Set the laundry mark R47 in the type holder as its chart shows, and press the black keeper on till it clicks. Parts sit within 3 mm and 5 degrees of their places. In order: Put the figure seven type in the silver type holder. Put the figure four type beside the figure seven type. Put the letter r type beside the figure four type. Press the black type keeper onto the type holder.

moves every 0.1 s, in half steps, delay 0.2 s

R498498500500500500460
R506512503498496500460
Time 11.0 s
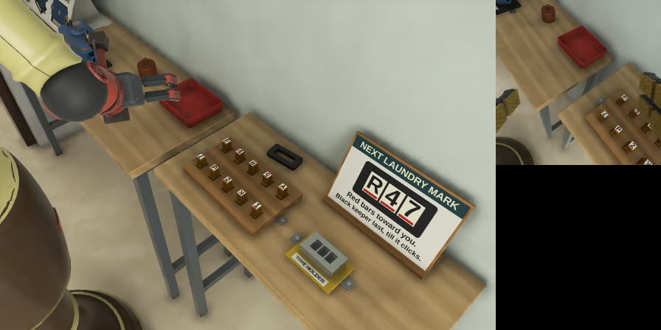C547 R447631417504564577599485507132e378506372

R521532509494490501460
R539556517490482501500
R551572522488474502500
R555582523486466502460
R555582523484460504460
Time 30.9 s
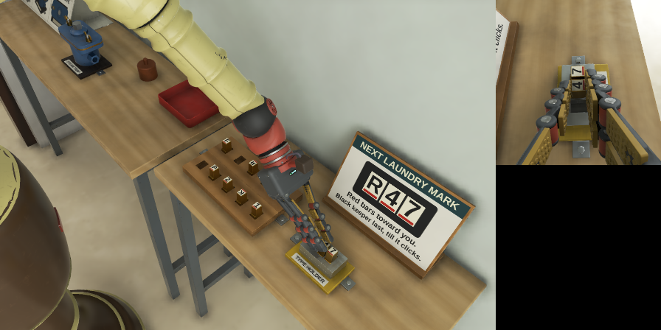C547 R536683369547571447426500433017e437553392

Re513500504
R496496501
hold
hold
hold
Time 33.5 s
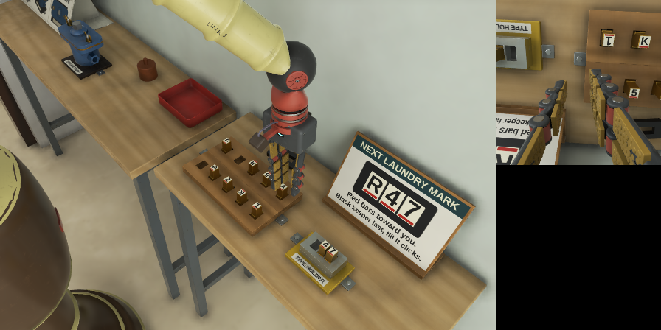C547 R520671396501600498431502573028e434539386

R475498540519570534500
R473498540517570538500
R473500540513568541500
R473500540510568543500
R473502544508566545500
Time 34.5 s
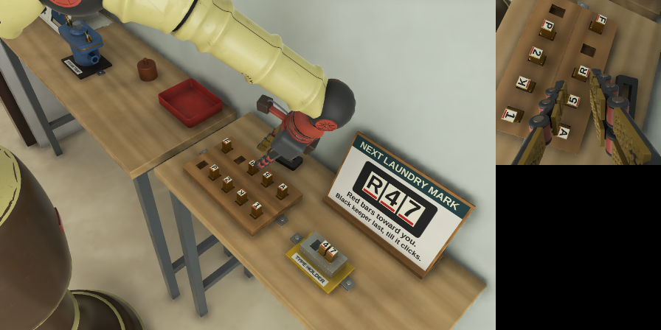C547 R508672416462583541550481585028e447555382

R485532520499526526500
R491522511500516514500
R493506505501506506500
R496496501
hold
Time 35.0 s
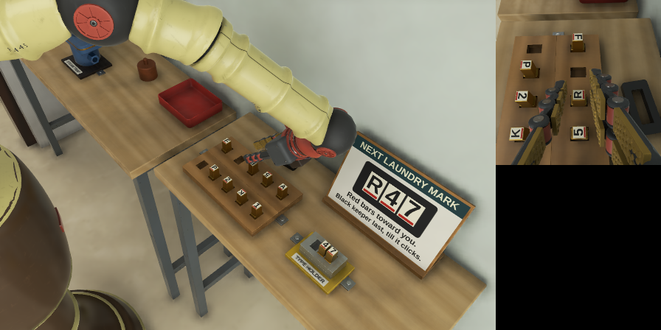C547 R504679423453572552574500567028e452565382

hold
hold
R498514500
R498530500
R496534501
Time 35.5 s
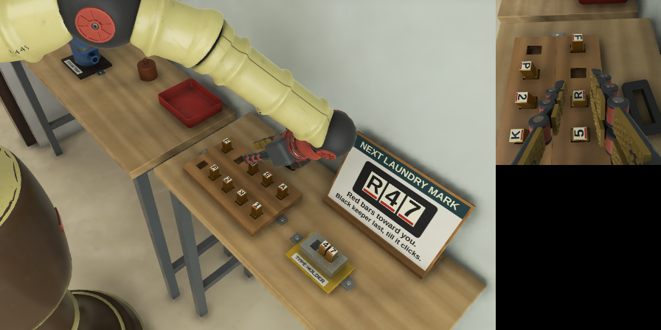C547 R504679423453571552574500567028e452565382

R498524500500500498481
R498514500
R498506500
hold
hold
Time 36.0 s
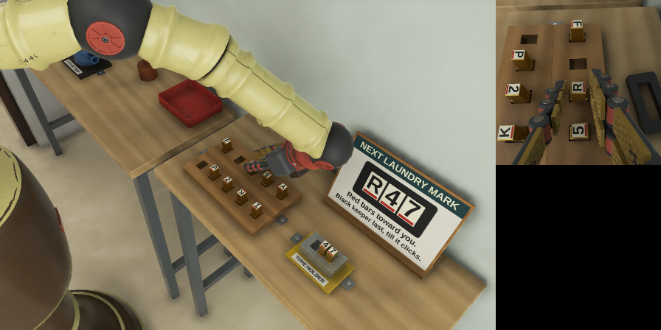C547 R504686422453571552574500567028e454570382

hold
hold
hold
hold
R496472501
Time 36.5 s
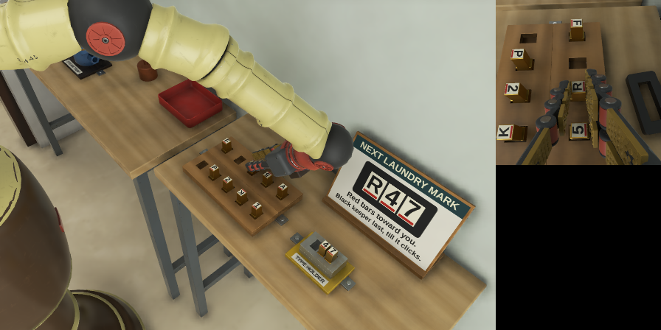C547 R504686422453572552574500567017e454570382

R496446501
R499432496501492490500
R501440490501480480500
R508452481502468467500
R514462472503460461500
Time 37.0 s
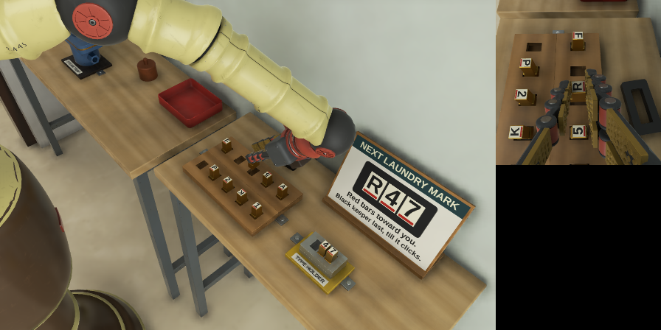C547 R505678422454573551573498568017e451564382

R518474465502452455500
R521480461500444452500
R521484461496440452500
R519488461494438452500
R517494463492436455500
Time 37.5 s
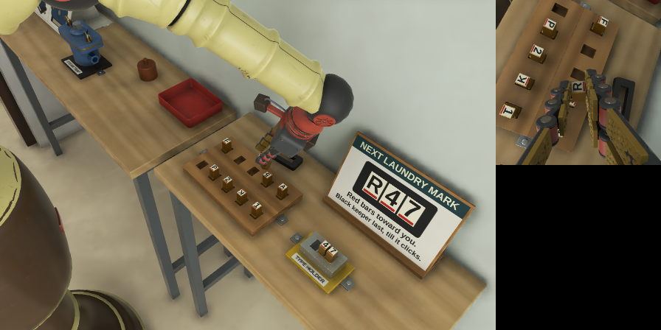C547 R509670414467587536533475591017e445552382

R517494463489432459500
R517496463485432462500
R518496465483432464500
R516496466480430468500
R516496468478430471500
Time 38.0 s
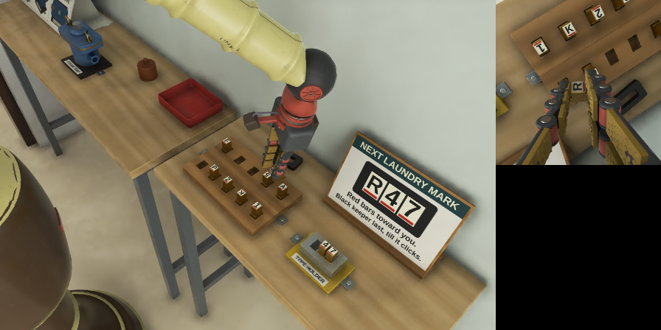C547 R515670404486598515470481593017e437543384

R516496468475430475500
R518496465471430478500
R518496465469430480500
R516496468465430482500
R516494466464430487500
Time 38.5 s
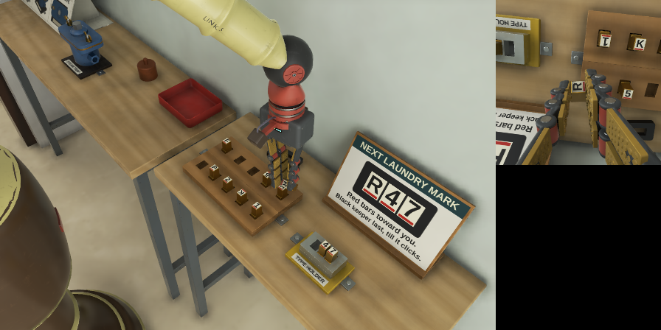C547 R520670395506600493420509559017e432538387

R518496465460432489500
R517496463459434493500
R519498463455436496500
R519496461451438498500
R519500459450440501500
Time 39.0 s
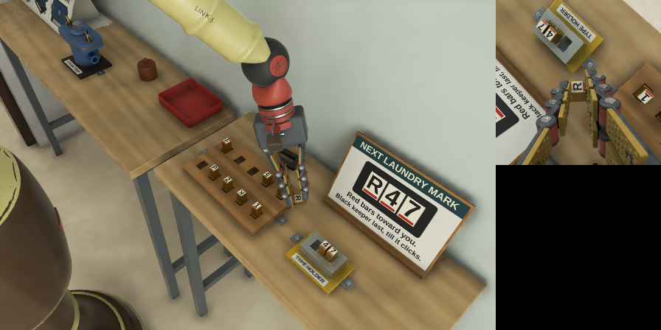C547 R525670386525592471403526498017e428536390

R519502459452444502500
R521506459454450504500
R519512461456458506500
R516520466462466505500
R509530479476480503500
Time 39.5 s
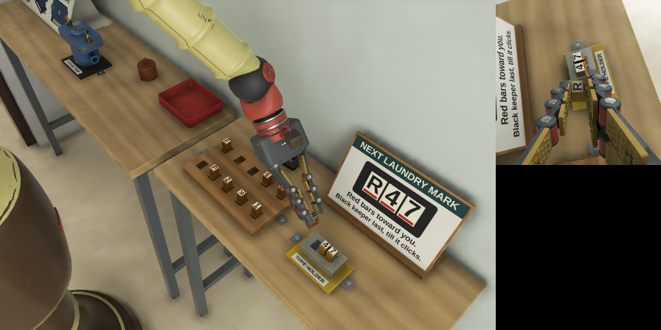C547 R530670377541579455416513448017e429540392

R502536488488490500500
R499526494
R496510499
R496496501500500500500
hold
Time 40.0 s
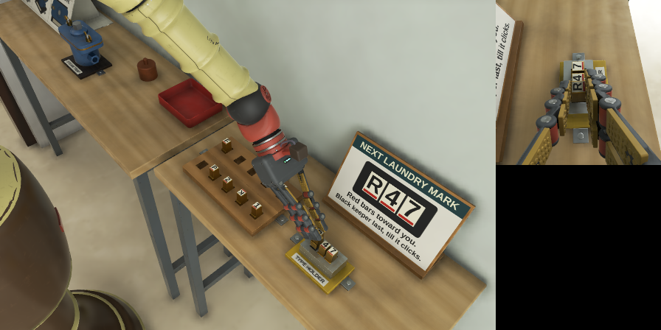C547 R533678372547572448426500433017e433548393

hold
hold
Re517504506
R498498500
R498502500
R498506500
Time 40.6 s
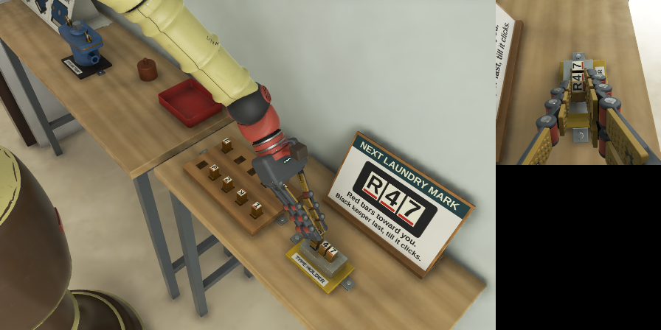C547 R533678372547572448426500433017e434547393

R498508500
R498508500
R498508500
R498508500
R498508500
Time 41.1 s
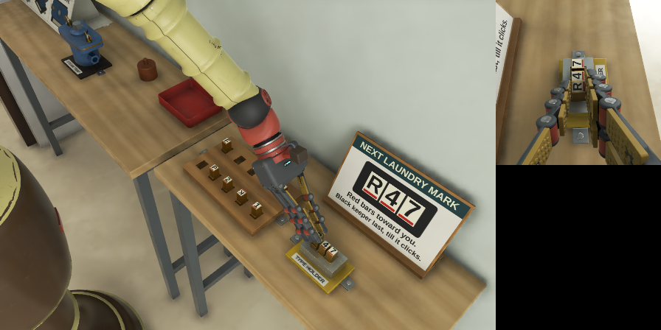C547 R533681372547572448426499433017e435549394

R496506503
R496504503
R498502500
R498502500
hold
